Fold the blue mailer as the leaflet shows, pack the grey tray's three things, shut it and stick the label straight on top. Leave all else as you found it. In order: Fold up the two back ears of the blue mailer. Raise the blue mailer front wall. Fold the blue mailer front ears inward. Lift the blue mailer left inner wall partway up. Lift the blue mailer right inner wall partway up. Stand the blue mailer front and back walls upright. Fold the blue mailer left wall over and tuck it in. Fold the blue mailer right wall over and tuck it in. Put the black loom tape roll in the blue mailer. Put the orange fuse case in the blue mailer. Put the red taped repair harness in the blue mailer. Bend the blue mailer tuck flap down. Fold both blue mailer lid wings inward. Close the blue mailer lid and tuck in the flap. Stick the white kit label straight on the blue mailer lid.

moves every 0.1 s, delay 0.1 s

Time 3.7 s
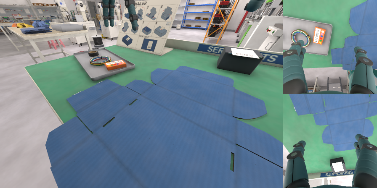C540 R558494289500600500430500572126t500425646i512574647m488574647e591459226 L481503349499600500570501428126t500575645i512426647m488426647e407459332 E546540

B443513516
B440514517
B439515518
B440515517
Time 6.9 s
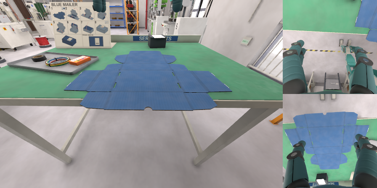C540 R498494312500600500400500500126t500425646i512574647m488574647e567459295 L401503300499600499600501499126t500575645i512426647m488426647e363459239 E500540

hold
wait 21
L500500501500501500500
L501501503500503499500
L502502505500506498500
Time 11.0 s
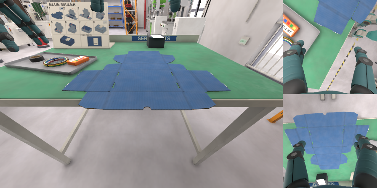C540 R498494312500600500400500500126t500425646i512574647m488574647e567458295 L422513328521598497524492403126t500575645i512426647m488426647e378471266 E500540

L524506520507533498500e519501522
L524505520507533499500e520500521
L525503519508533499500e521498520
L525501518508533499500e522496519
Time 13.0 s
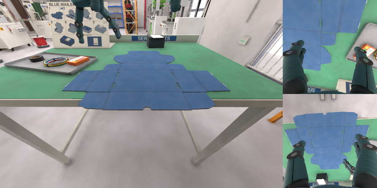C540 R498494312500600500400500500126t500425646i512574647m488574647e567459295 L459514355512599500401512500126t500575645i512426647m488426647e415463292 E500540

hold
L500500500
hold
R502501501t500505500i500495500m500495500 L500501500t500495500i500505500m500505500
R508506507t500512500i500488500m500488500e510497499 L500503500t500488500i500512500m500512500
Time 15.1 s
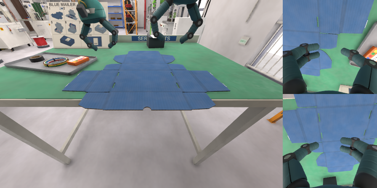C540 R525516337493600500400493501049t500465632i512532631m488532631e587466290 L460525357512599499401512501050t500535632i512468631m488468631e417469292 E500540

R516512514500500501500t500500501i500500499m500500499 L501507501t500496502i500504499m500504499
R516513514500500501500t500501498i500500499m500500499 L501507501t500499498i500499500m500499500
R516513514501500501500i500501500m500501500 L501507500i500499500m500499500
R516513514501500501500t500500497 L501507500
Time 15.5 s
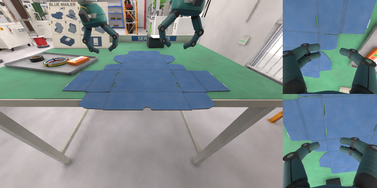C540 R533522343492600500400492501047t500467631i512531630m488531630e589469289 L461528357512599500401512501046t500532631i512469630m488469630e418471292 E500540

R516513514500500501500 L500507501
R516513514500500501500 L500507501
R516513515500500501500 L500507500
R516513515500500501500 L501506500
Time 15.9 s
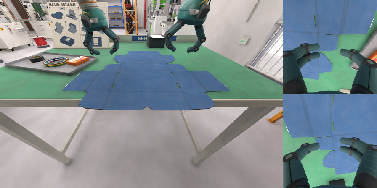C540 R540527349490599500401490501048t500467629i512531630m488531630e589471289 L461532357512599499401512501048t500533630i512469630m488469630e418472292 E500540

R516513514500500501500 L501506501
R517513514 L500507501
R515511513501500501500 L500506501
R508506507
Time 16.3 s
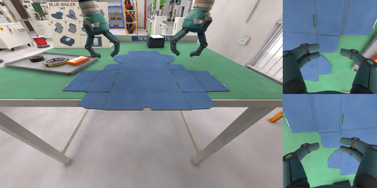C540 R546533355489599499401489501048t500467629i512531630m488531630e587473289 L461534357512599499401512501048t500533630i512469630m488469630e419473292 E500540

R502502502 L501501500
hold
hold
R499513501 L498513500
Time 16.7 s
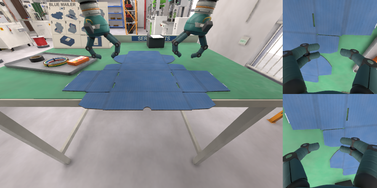C540 R548534357488599500401488501048t500467629i512531630m488531630e587474289 L461535357512599500401512501048t500533630i512469630m488469630e420474292 E500540

R498526502 L496525500
R498529501 L497526500
R498522501 L498519501e501506499
R499517500 L500515499e501504499
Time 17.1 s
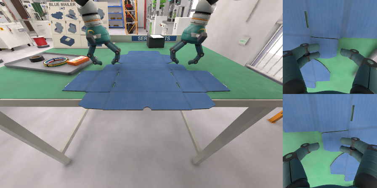C540 R548544358488599500401488501048t500467629i512531630m488531630e584479289 L460544358512599499401512501048t500533630i512469630m488469630e421478291 E500540

R499513500 L500512499
R499507501t500500501
L501507500
Lt500501502
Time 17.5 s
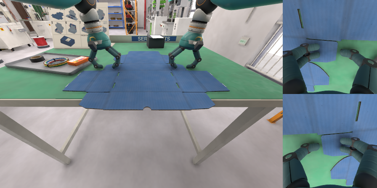C540 R547547358489599501401489501047t500467627i512531630m488531630e583480290 L460547358512599500401512501047t500532628i512469630m488469630e421479292 E500540

Rt500499503 Lt500501503
R498505500 L503505500
R494504500t500499504 L506504500t500501504
R490502500 L510503500t500501504
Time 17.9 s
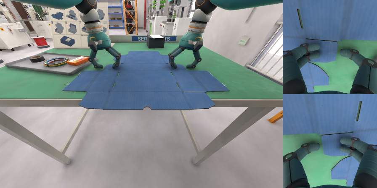C540 R547547358489599501401489501047t500467628i512531630m488531630e582480290 L460547358511599500401511501047t500533628i512469630m488469630e422479292 E500540

R489499500t500499504 L511500500
R491497500 L509498500
R494493500 L506494500
R495490500t500502501 L505491500
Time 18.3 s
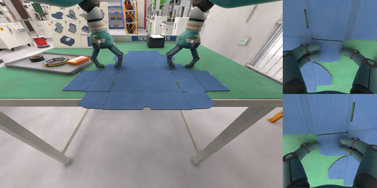C540 R544546358489599500401489501051t500464632i512531630m488531630e582479290 L463545358511599500401511500051t500536631i512469630m488469630e423478292 E500540

R495488500t500504500 L505488500t500496500
R495487500t500505499 L505487500t500495499
R494488500t500506497 L506488500t500494498
R493489500t500507497 L507489500500500499500t500493497
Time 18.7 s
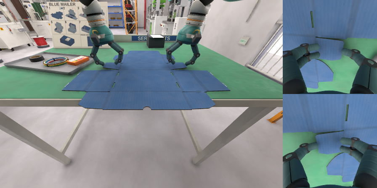C540 R544541358489599501401489501051t500463633i512531630m488531630e582477290 L464541358511599500401511500052t500537633i512469630m488469630e422476292 E500540

R492489500 L508489500
R491490500t500508497 L509490500t500492496
R490491500 L510490500
R490492500t500508497 L510491499t500492498
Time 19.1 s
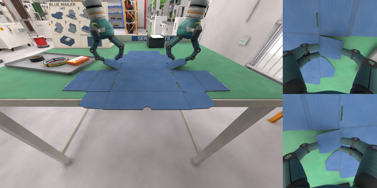C540 R542536358489599501401489501050t500464631i512531630m488531630e581475291 L465536358511599500401511500050t500536630i512469630m488469630e423474293 E500540

R498493500500499503500t500507498 L502494500500500498500
R508498500499499505500t500507499 L491499500500500496500
R517510500499500506500t500504500 L483510500500500494500
R520519500500500506500t500498500 L480520500500500493500t500502500
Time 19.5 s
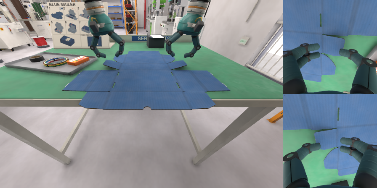C540 R543535358484599500401484500043t500471629i512531630m488531630e585476290 L464534358515599500401515500043t500529629i512469630m488469630e419475292 E500540

R511526499500500506500t500496500 L489526499500500494500t500504500
R499524500500500505500e500511496 L501523500500500495500
R486515500500500503500e493505501 L514514500500500497500
R479504500e490502503 L521505500
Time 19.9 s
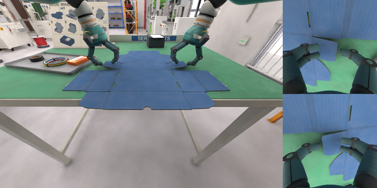C540 R546545358476597500403476500046t500468629i512531630m488531630e585481288 L461544358524597500403524500047t500532629i512469630m488469630e418481290 E500540

R485500499e492501502 L515500499
R495500499
hold
R500502500t500499500
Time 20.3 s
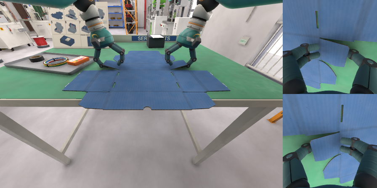C540 R541545358476597500403476500047t500468629i512531630m488531630e583481289 L466544358524597500403524500047t500533629i512469630m488469630e420481291 E500540

L500501500
hold
R499500500500500498500
R496499500500500492500 L500499501
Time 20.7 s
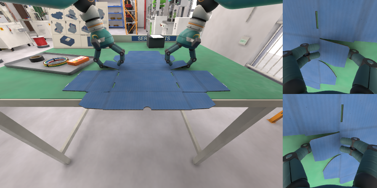C540 R541545358476597500403476500047t500467629i512531630m488531630e583481289 L467545357524597500403524500047t500533629i512469630m488469630e420481291 E500540

R493499501500500485500 L499497501500500499500
R492498501500500482500 L499496501
R492499500500500483500t500500501 L499497500
R495504500500500488500 L500497500500501499500
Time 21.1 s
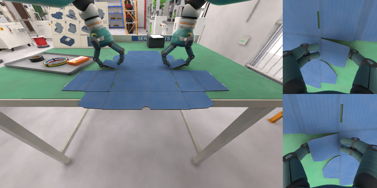C540 R538545358498600500400498500048t500466629i512531630m488531630e572477292 L466543358525597500403525500047t500533629i512469630m488469630e420480291 E500540

R497507500500500493500 L501495501
R499505500t500501500 L508488501500500498500
L516480500500500496500t500501500e502490503
L521480499500500494500t500500501
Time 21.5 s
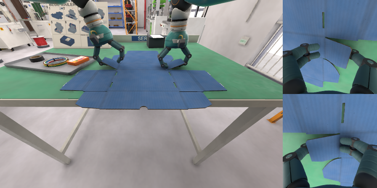C540 R538546358507600500400507500048t500466630i512531630m488531630e569478293 L469539358528596500404528501048t500533629i512469630m488469630e420478291 E500540

Ri500501501m500501501 L524484500500500491500
L525489500499500487500
L525494500499500484500
L523498500500500483500
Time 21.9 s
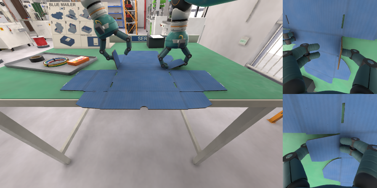C540 R538546358507600500400507500048t500466630i512531630m488531630e569478293 L479533358543590500410543501049t500534630i512469630m488469630e422479291 E500540

Rt500502500 L521501499500500483500t500498499
Rt500502499i500502501m500502501 L520505500500500483500
L517509500500500484500
L513513500500499485500
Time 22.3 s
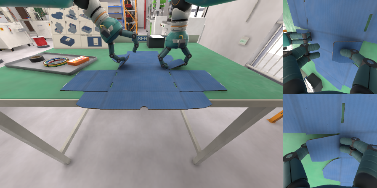C540 R538546358507600500400507501047t500467630i512531630m488531630e569478293 L489533358564576499424564501047t500533629i512469630m488469630e423487289 E500540

R500501500500500501500 L510514500500499487500
R502497500500500508500 L506509500500500492500
R504493500500500515500 L503507499
R507491501500500517500t500500501i500500499m500500499 Lt500502501
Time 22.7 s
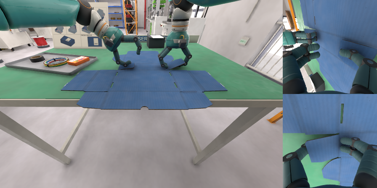C540 R538545358498600500400498500048t500468629i512533631m488533631e575479292 L493536358575566500434575500045t500530628i512469630m488469630e425491288 E500540

R506489501500500517500 Lt500504502
R500485501500500515500t500499501i500499500m500499500
R494483501500500512500 Lt500506503
R486482501500500510500 Lt500506503
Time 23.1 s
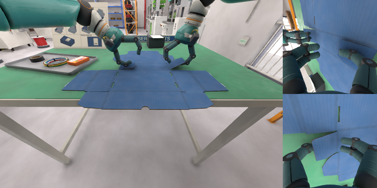C540 R538540358475597500403475500048t500467630i512532631m488532631e583480290 L493536358575566500434575501044t500530628i512469630m488469630e424491288 E500540

R478483501500500509500
R474487501500500512500e498499501
R473492501500500515500t500500501
R476497501500500517500
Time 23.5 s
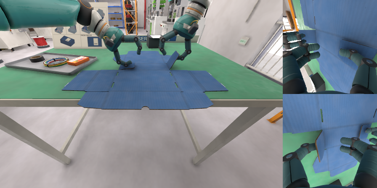C540 R530534358461592500408461500049t500466631i512532631m488532631e583479290 L493535358575566500434575501045t500531629i512469630m488469630e424491288 E500540

R478501501500500518500 Lt500506502
R481505501500500518500
R482508501500500517500
R485513501500500516500t500501501
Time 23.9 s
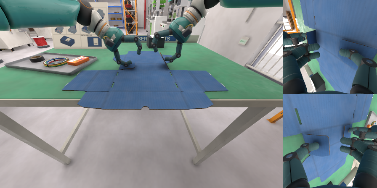C540 R518533358436577500423436500049t500466631i512532631m488532631e581488288 L493535358575566500434575501045t500531630i512469630m488469630e424491288 E500540

R489514501500500514500
R495510500
R499502500 L499504499499500500500
R504487500499500495500 L493489499499500505500
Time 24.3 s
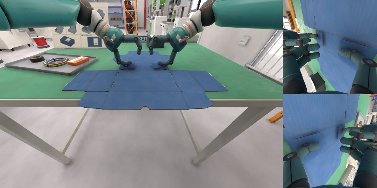C540 R515536359425566501434425500047t500467632i512532631m488532631e579492287 L493535359575567500433575501046t500532630i512469630m488469630e424491289 E500540

R511471500499500489500 L486472500499500510500e484477505
R519462500501500486500t500500499 L480462501501500513500t500502500e485466507
R523467499500500484500t500500498 L478467499500500516500t500498498
R525471500499500483500t500500498 L476471500500500517500t500497498
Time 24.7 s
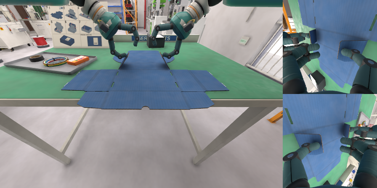C540 R521524358438578501422438500048t500467632i512532631m488532631e585480289 L486524358562578500422562500051t500536631i512469630m488469630e418479291 E500540

R523477501499500484500 L477476501500500516500
R514487501500500490500t500500499 L486487501499500510500
R504496500 L496496500
hold
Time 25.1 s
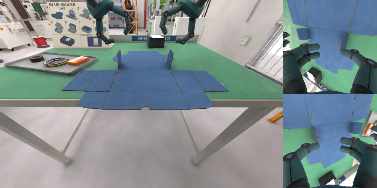C540 R529516358453588501412453500048t500467630i512532631m488532631e586473290 L478516358547588500412547500048t500534629i512469630m488469630e418472292 E500540

hold
hold
R504499489500508499500e521500492 L501501496500500502500t500502505i500492510m500492510
R508497478499516498500e539501484 L502501492500500505500t500508513i500486516m500486516
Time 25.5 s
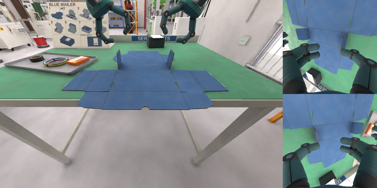C540 R529516358453588501412453502048t500467630i512532631m488532631e589473288 L478516358546589500411546500049t500534630i512468631m488468631e418471292 E500540

R511496474499518498500e539501481 L503500490501501506500t500520515i500480513m500480513
R510496474499518498500e533499481 L504500489500501506500t500525510i500476507m500476507
R508496475500519499500 L503499490500500506500t500528504i500474502m500474502
R506500474499519499500 L502501490500500506500t500519501i500485501m500485501
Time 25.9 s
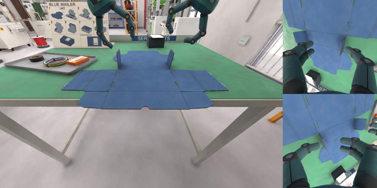C540 R534514347459590513414457527048t500467630i512532631m488532631e605473280 L479516353538592500408538501099t500557646i512441647m488441647e416470292 E500540

R503502473499518499500 L503502490500500506500t500510500i500489499m500489499
R500503474499518499500 L503501491500500506500t500506499
R498505474499518500500 L503502491500500506500t500504499
R496507473500519500500 L504503491500500506500
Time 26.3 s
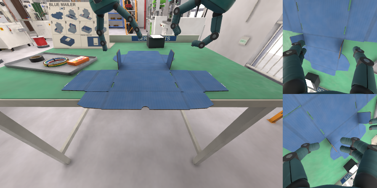C540 R535515337464591523423458547048t500467630i512532631m488532631e611472275 L480516350530595500405530501126t500572646i512427646m488427646e416469292 E500540

R493510473500519500500 L505504491500500506500
R491511473500518500500 L504505491500500506500
R490512473501518501500 L504507491499500506500
R489513474501519501500 L505509492499500506500
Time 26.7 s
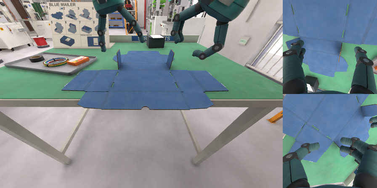C540 R532518325472591532439458567048t500467630i512532631m488532631e614474272 L482518346521598501402521501126t500575645i512426646m488426646e418468292 E500540

R490513474501519501500 L507510493500500506500
R489512474501519501500 L507511493500500506500
R489513473500519501500 L506513493500500507500
R489513473500519501500 L507514493500500506500
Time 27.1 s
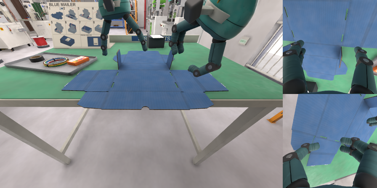C540 R527525312483589542464455582048t500467630i512532631m488532631e609482274 L484523342511599500401511500126t500575645i512426646m488426646e423469293 E500540

R489513473501519500500e477518511 L507514493500500506500
R489512474501518500500e473520512 L507514493500501506500
R488512473501518501500e470520511 L507514494500500506500e512501502
R489513474501518501500e470512512 L506514493500500506500
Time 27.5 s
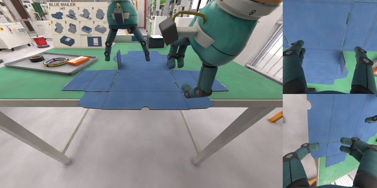C540 R524529302493589546485454587048t500467630i512532631m488532631e601489278 L487528339502600500400502501126t500575645i512426646m488426646e427470294 E500540

R494506485501511500500e481502509 L504506496
R498503495
hold
hold
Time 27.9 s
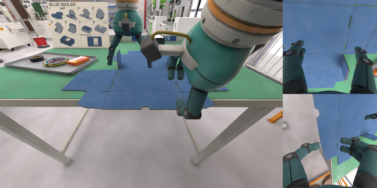C540 R521533294500588547501453588048t500467630i512532631m488532631e593492281 L488532337497600500400497501126t500575645i512426646m488426646e430470295 E500540

R500516500 L499512500
R500531500 L499522500
R499536500 L500521500
R499532502500500500500e501513492 L500512501
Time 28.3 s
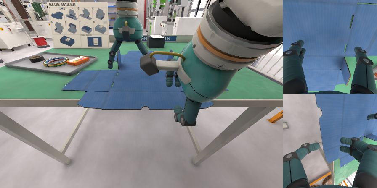C540 R521542295500588547501453588048t500467630i512532631m488532631e594497278 L488538337497600500400497501126t500575645i512426646m488426646e430474294 E500540

R500520509e502504497 L500511500
R500507516e503497500 L500511500
R500501519e502494502 L500510500
R500497518499500500500 L500509500
